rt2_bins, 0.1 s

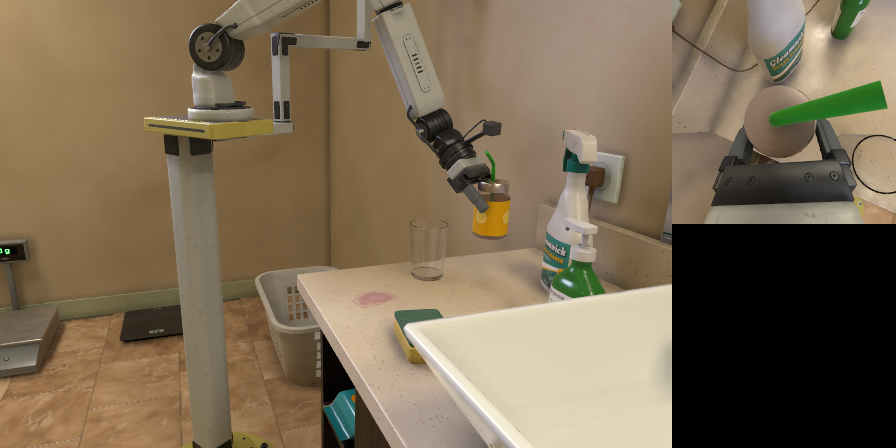R 625 212 132, 73 -7 -68, -10 -100 0, 61. Camera 1012 -667 354, -63 72 -28, 75 66 0

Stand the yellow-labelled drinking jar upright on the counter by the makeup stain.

0 135 114 133 128 128 128 63
